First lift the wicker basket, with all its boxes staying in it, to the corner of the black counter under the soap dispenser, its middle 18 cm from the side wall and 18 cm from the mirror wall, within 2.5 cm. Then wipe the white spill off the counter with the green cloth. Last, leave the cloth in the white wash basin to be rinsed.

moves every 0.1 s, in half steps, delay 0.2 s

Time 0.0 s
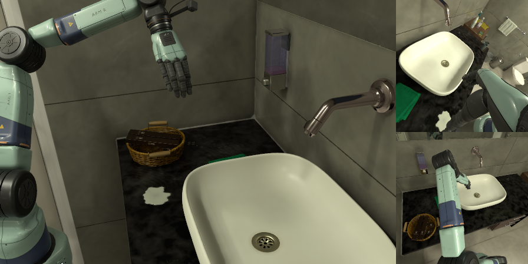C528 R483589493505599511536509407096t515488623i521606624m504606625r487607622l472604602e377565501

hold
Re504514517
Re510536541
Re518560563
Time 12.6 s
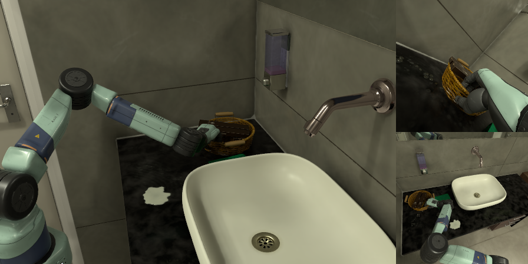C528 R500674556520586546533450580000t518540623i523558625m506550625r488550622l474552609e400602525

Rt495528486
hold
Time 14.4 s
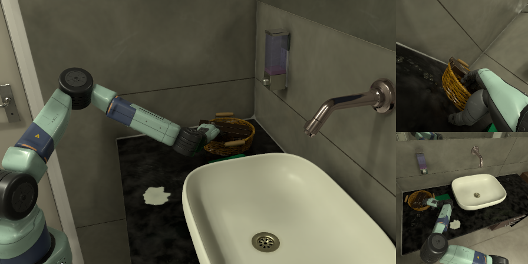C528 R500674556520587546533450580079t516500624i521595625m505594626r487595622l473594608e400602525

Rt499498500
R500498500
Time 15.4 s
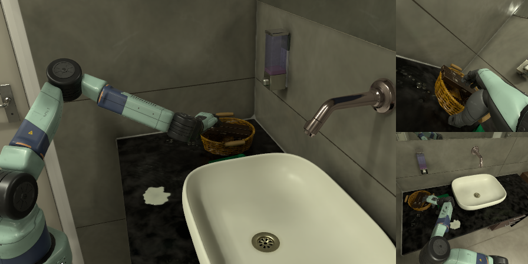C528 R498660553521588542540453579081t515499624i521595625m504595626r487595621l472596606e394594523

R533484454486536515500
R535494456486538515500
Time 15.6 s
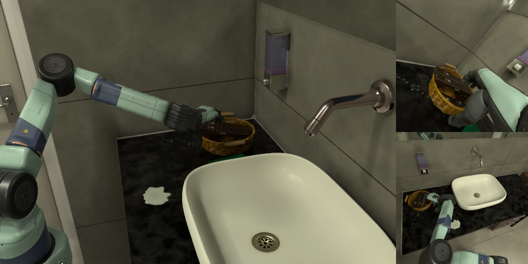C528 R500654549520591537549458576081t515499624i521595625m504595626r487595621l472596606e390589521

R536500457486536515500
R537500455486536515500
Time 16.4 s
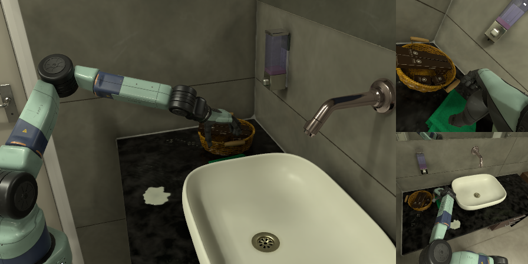C528 R512653532514598513584481551081t515499624i521595625m504595626r487595621l472596606e390590521

R527566467490526513500
R518580478494518506500
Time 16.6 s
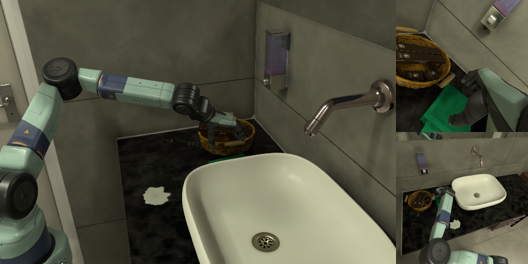C528 R515656527510599507590488542081t515499624i521595625m504595626r487595621l472596606e392593522

R508574491
R503554495
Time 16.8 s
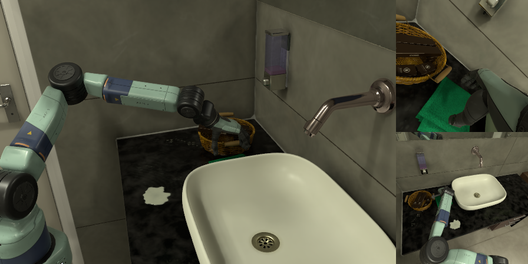C528 R518663524507600503594493534081t515499624i521595625m504595626r487595621l472596606e396600525

R500530500
R500512500500500500500
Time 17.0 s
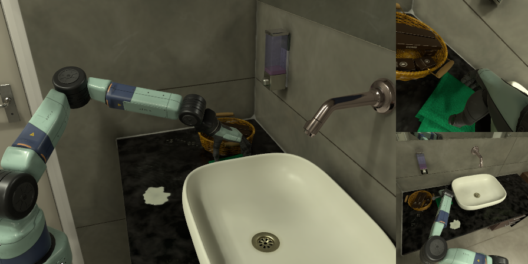C528 R518668524507600502594493533081t515499624i521595625m504595626r487595621l472596606e397601525

hold
hold
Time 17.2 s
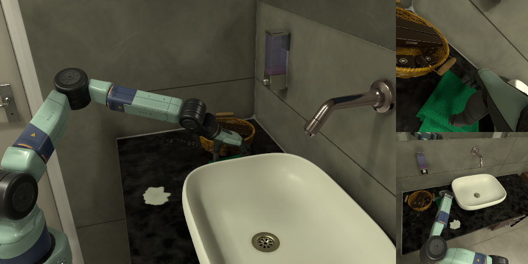C528 R518670524507600503594493533081t515499624i521595625m504595626r487595621l472596606e397602526

R500514500t500506500i500493500m500496499r500495500l500496502
R499528502
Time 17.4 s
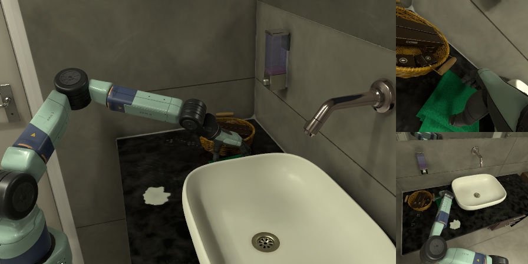C528 R518670523507600502594493533081t515499624i521595625m504595626r487595621l472596606e398603526

R500540500t500506500i500494500m500495500r500495500
R500538500t500506500i500494500m500495500r500495500l500496501
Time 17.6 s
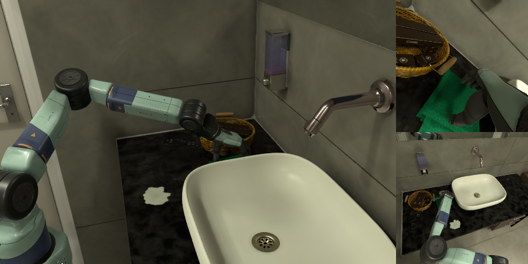C528 R518672523507600502594493533073t515503624i521590625m504592625r487591621l472593608e398603526

R501526498t500506500i500494500m500495500r500495500l500492501
Ri500494500m500495500r500495500
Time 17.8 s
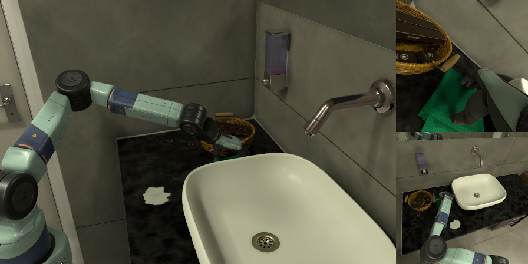C528 R518675524507600502594493533069t515505624i521588625m504590625r487590621l472592608e398604526

Rt500506500i500494500m499495500r500495500l500494500
R499506502i500494500m499495500r500495500l500495500
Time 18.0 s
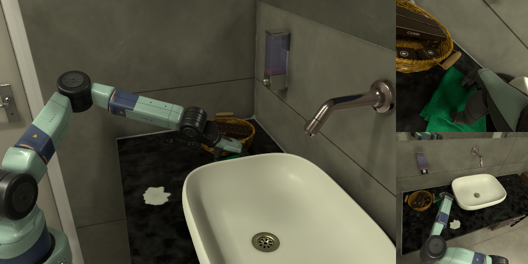C528 R518677523507600502594493533064t515507624i521584625m505587625r487586621l473587609e399605526

Rt500506500m500495500r500495500l500494500
Rt500506500i500495500m500495500r500495500l500494500
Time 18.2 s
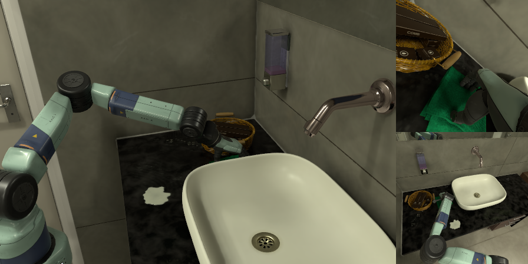C528 R518677523507600502594493533060t515508624i521581625m504584625r487584621l473583609e399605526

Ri500495500m500495500r500495500l500495500
Rt500506500i500495500m500495500r500495500l500495500
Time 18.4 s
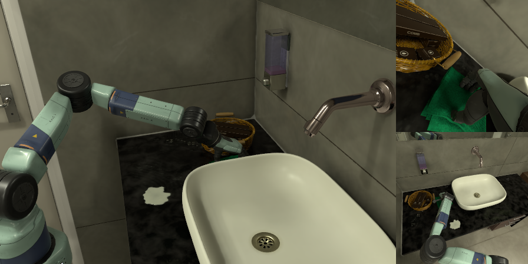C528 R518677523506600502594493533054t515510624i521578625m504581625r487580621l473578609e399605526

Ri500496500m500495500r500495500l500495500
Rt501506500i500496500m500495500r500495500l500495500
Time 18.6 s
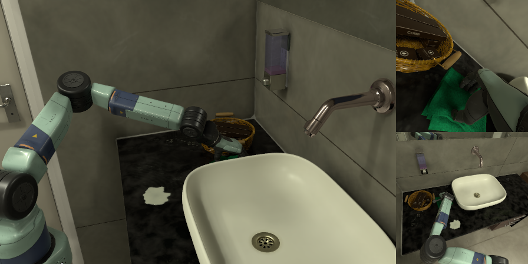C528 R518677523507600502594493533051t514511624i521576625m504579625r487578621l473576609e399605526

Rt501506500i500496500m500495500r500495500l500495500
Ri500496500m500495500r500495500l500495500
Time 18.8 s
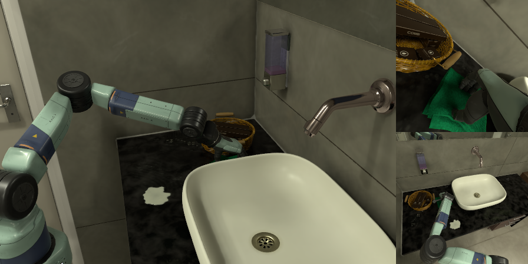C528 R518677523507600502594493533047t514513624i521574625m504576625r487575622l473573609e399605526

Rt500505500i500496500m500495500r500495500l500495500
Rt500505500i500496500m500495500r500495500l500495500
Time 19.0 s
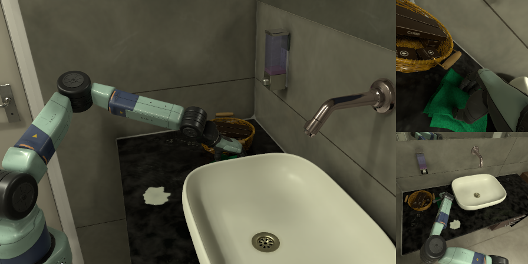C528 R518677523507600502594493533041t515516624i521571625m504572625r488571622l473569609e399605526

Rt500505500i500496500m500495500r500495500l500495500
Rt501505500i500496500m500495500r500495500l500495500
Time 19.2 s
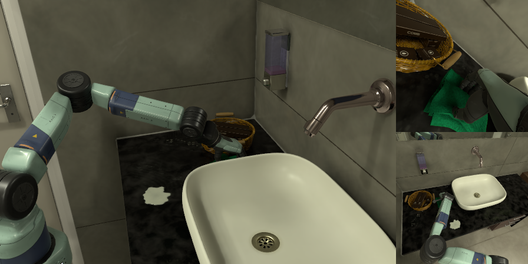C528 R518677523507600502594493533038t515517624i521569625m504570625r488569622l473567609e399605526

Rt501505500i500496500m500495500r500495500l500495500
Rt501505500i500495500m500495500r500495500l500496500
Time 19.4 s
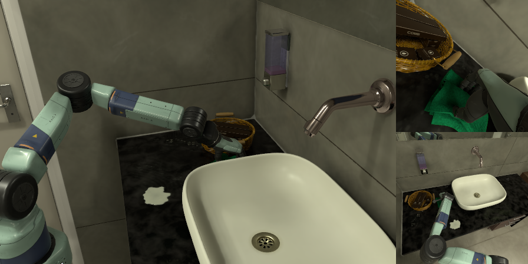C528 R518677523507600502594493533034t514518624i521567625m504568625r487566622l473564609e399605526

Rt500501500i500495500m500495500r500495500l500495500
Ri500495500m500494500r500495500l500495500
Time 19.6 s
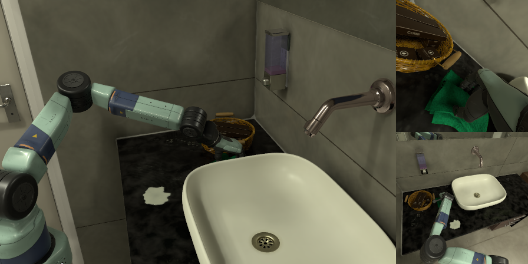C528 R518677523507600502594493533030t515520624i521565625m504565625r487563622l473561609e399605526

Ri500494500m500494500r500494500l500495500
Ri500494500m500494500r500494500l500495500
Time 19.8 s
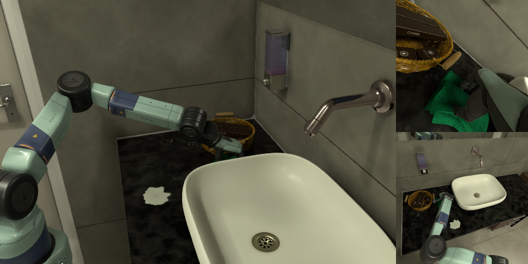C528 R518677523507600502594493533028t515520624i521562626m504563626r487560622l473558609e399605526

Ri500494499m500494499r500494500l500495500
Ri500493499m500493499r500494499l500495500
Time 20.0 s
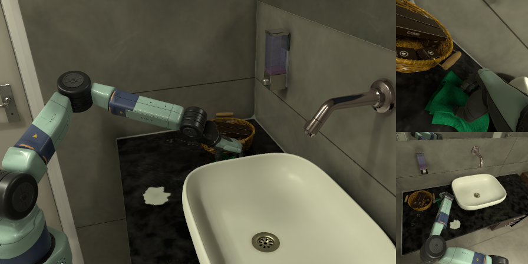C528 R518677524507600502594493533025t515519624i521560626m504560626r487557622l473555609e399605526

Ri500493499m500493499r500494499
Rm500494499r500494499
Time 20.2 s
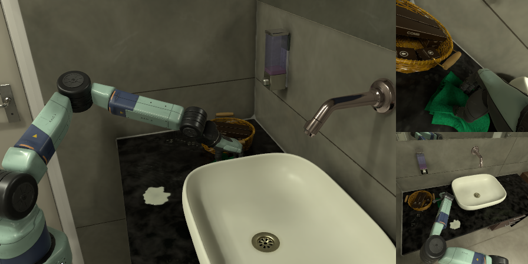C528 R518677524507600502594493533022t515519624i521557626m504557626r487553622l473551609e399605526

Ri500494499m500494499
Ri500494499m500494499
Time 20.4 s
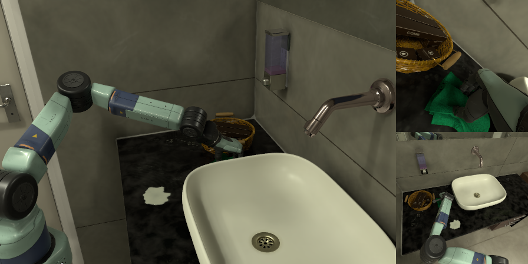C528 R518677524507600502594493533021t514518624i521554626m504554626r487551622l473550609e399605526

Ri500494499m500494499
Rt501508500i500498499m500498499
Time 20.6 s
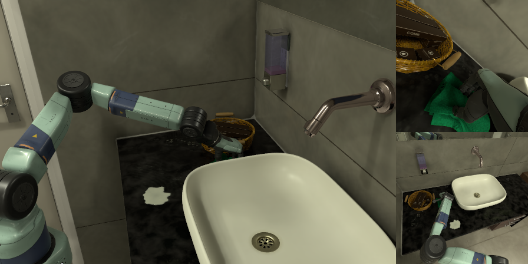C528 R518677524507600502594493533020t514517624i521552626m504552626r487548622l473549609e399605526

Rt502523496i499491496m501495497
Rt503537490i498484493m501491495
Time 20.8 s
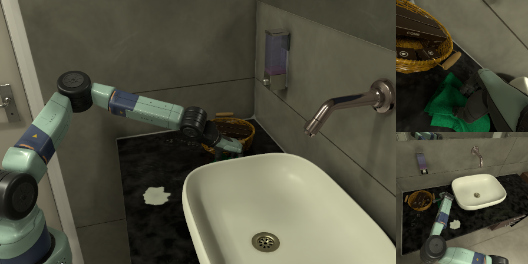C528 R518677524507600502594493533019t514517624i521550626m503551626r487548621l473549609e399605526

Rt505544485i498481491m501488494
Rt505543485i498482491m501487494
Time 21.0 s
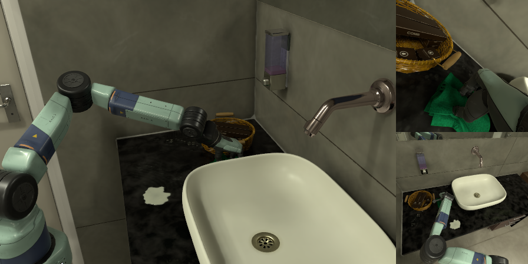C528 R518677523507600502594493533015t514519625i521548625m504551626r487548621l473549609e399605526

Rt505543484i498481490
R500500500i498480490
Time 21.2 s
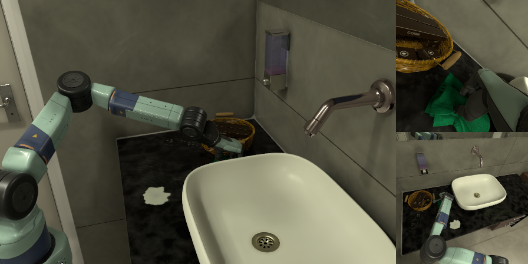C528 R518677524507600502594493533011t514522625i521548625m502549625r487548621l473549609e399605526

R499490502t505542484
R497474501
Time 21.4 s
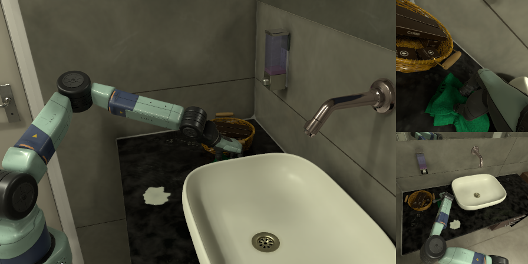C528 R518677523507600502594493533011t515523625i521549625m506549626r487548622l473549609e399605526

R491456499
R483442497
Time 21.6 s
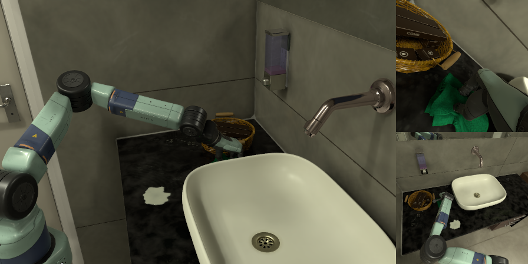C528 R518676523507600502594493533011t515524625i521549625m507550626r487548622l473549609e398605526

R474440493
R471448494
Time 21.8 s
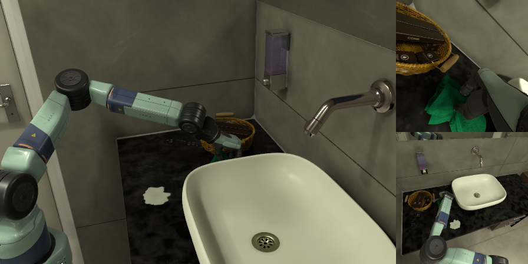C528 R517672523507600502594493533010t515524625i521549625m507550626r487548622l473549609e398603526

R474462493
R482476496
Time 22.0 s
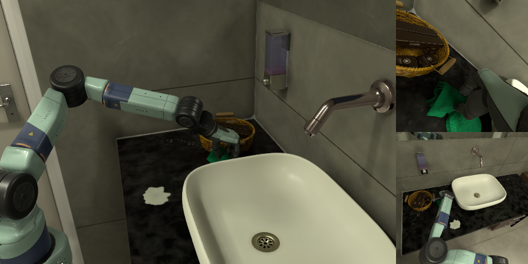C528 R514665523507600503594493533010t515524625i521549625m507550626r487548622l473549609e393599525

hold
hold
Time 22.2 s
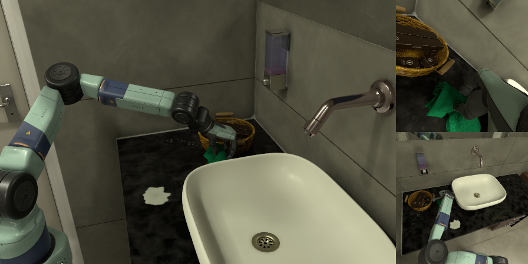C528 R512663522507600503594493533010t515524625i521549625m507550626r487548622l473549609e391597525

hold
hold
